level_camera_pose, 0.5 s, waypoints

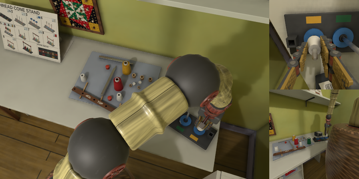R 281 1015 363, -1 100 0, -80 -1 60, 28. Base. Camera 1931, -4 87 49, 100 4 0
R570754341499600500420499560028 B500500500

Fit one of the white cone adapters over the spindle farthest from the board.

R570759341499600500420499560000
